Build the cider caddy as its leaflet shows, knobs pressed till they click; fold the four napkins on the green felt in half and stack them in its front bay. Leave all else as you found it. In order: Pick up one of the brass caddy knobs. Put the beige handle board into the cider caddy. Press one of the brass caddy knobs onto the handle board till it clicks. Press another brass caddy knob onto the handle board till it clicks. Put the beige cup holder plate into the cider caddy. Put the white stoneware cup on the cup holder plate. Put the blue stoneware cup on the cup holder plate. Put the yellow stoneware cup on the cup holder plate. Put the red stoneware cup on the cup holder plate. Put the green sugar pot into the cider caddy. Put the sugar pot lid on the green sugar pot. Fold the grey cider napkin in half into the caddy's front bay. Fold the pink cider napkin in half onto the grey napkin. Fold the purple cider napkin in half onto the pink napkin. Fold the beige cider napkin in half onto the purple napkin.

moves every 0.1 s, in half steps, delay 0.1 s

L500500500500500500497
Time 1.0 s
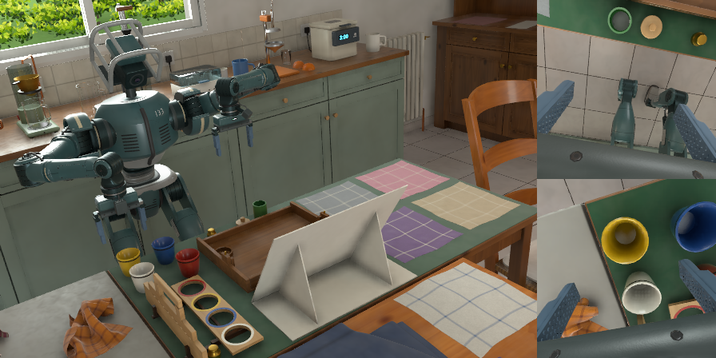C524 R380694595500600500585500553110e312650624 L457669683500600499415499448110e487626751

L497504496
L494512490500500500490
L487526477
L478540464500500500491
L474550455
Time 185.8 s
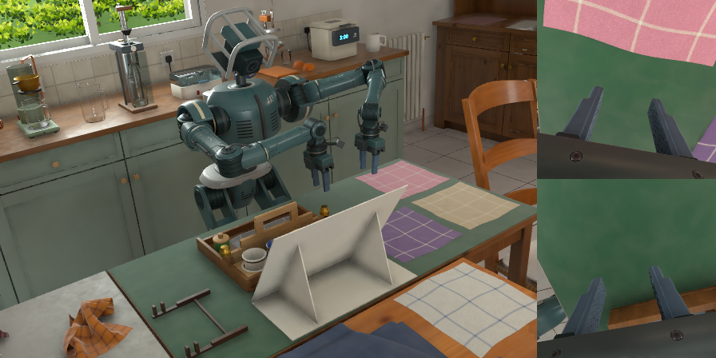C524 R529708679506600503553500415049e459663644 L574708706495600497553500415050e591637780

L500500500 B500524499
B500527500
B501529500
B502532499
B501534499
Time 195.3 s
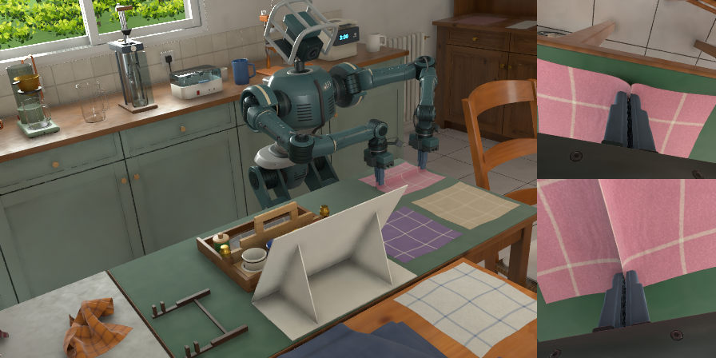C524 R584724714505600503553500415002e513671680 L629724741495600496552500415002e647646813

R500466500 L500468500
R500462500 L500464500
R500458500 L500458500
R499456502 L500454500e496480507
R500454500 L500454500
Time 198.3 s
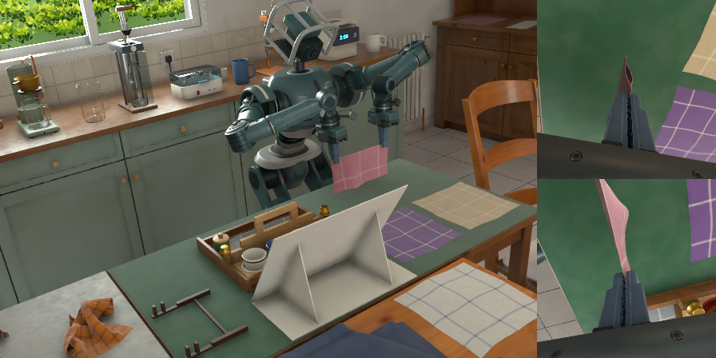C524 R539686679509600498554493416002e465653668 L584686706498600491554494416002e630621773

R448496457498500499500 L451494459
R448496457498500499500 L450496458498500499500
R448496457 L450496458496498498500
R450496458497500501500 L453496460
R452496462496500498500 L455494461
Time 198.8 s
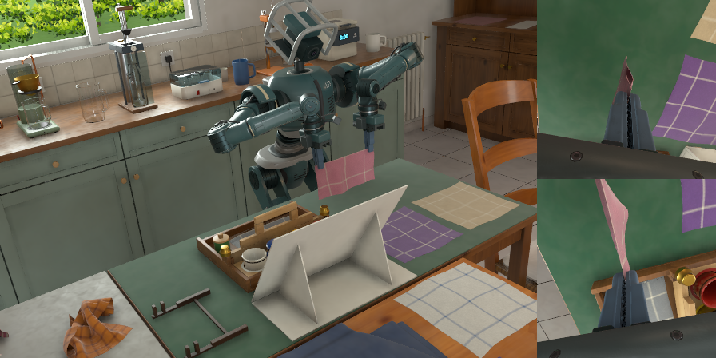C524 R526685667509600497555492417002e450654671 L570685695499599489555492417002e619619760

R458496467 L461496466499500497500
R467496472 L471498474
R478498482 L481498484498500499500
R488500489497500501500 L489498490
R494500495
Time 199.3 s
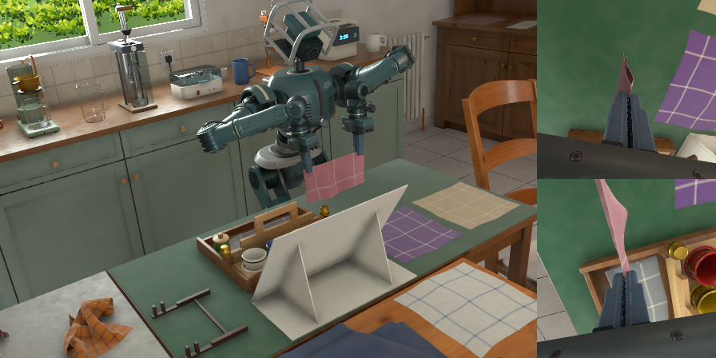C524 R516684660510599495555490417002e441654675 L560684688500599488555490417002e609620751

R496500498
hold
hold
hold
hold
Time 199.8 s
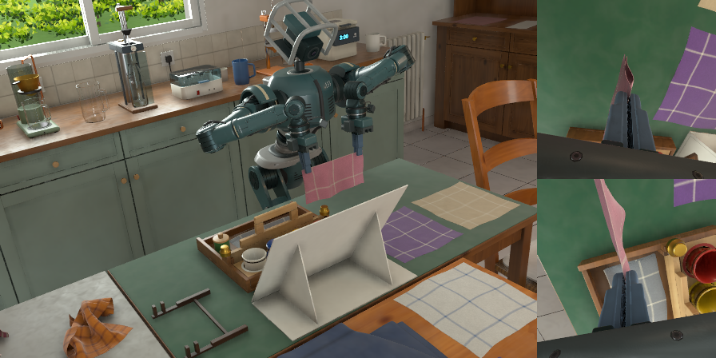C524 R516684660510599495555490417002e440654675 L560684687500599488555490417002e609620751

hold
B500497500
B500493500
B500489500
B499485500
B499481500
B499476500
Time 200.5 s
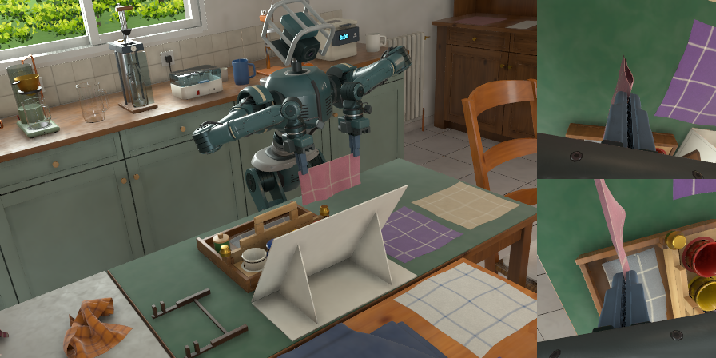C524 R513684657510599495555490417002e436654673 L557684685500599488555490417002e605620749

B499473500
B499470501
B499468501
B499465500
B498464500
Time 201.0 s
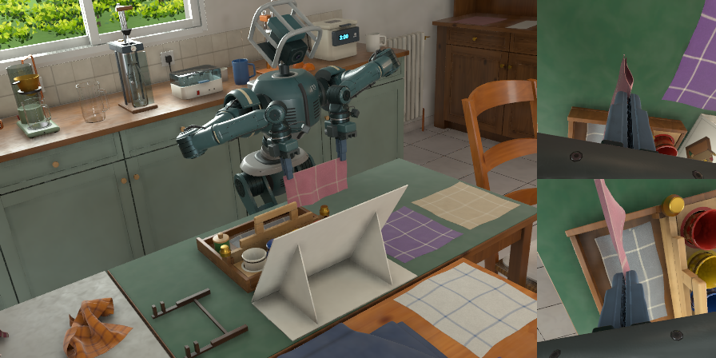C524 R498684649510599495555490417002e420654663 L542684676500599488555490417002e589620739

B498463500
B498463500
B499463500
B499463501
B499464501
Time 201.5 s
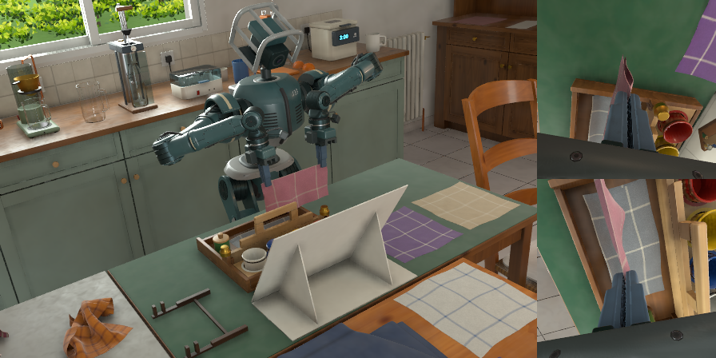C524 R482684639510599495555490417002e406654654 L526684667500599488555490417002e575620730

B499467500
B499470500
B499472500
B499475500
B499479500
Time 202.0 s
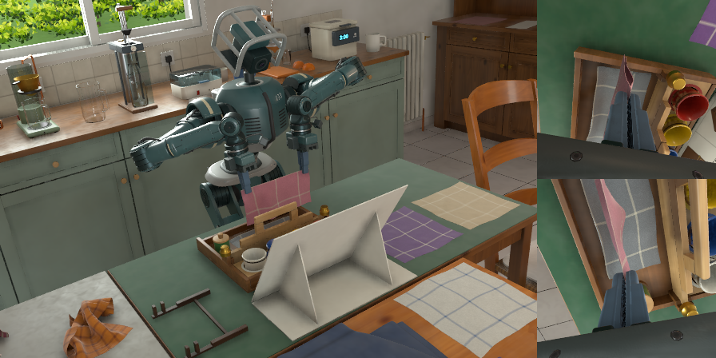C524 R466684629510599495555490417002e389654644 L510684657500599488555490417002e558620720

B499483501
B499487501
B500491500
hold
hold
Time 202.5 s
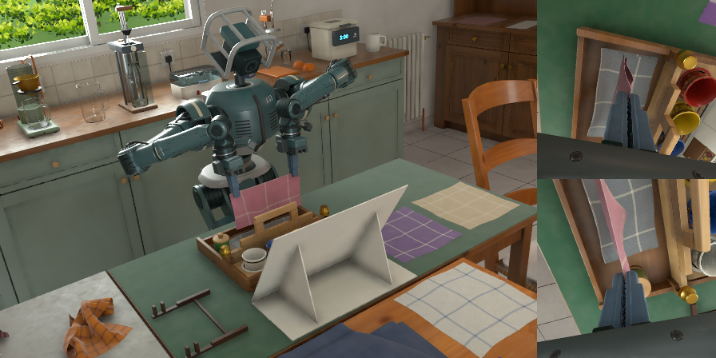C524 R460684625510599495555490417002e384654640 L504684653500599488555490417002e553620717

hold
hold
hold
R500500500 L500500500500500500500
hold
hold
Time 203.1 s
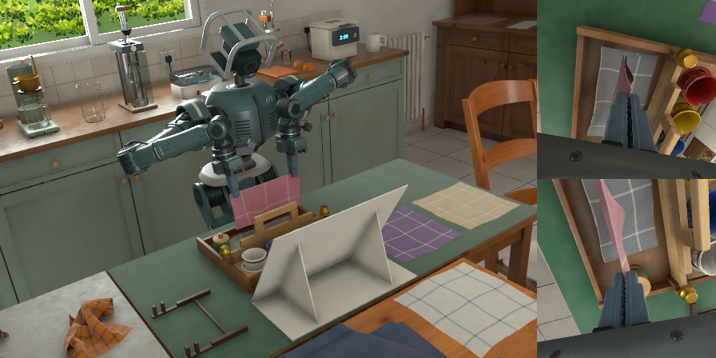C524 R460684625510599495555490417002e384654640 L504684653500599488555490417002e553620717

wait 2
R503502495498500499500 L505502496498500499500
R506502488495500497500 L508502488496500495500
R511506479489500494500 L513506480490500493500
R516508470485500490500 L517508471485498490500
R518508464483498489500 L522510466484498487500
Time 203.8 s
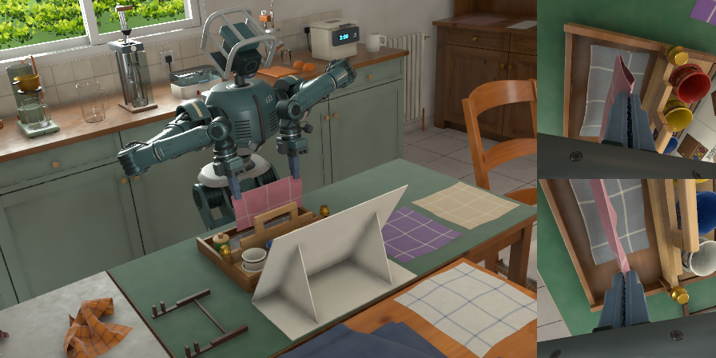C524 R462685622513599489554484418002e384654640 L506685650503598483555484418002e552620716

R519510463483498489500 L523510465484500487500
R518514464485500490500 L522514466486500488500
R517516468487500491500 L519516472487500491500
R514516473490500493500 L517518475490500493500
R513518475491500495500 L516518479492500494500
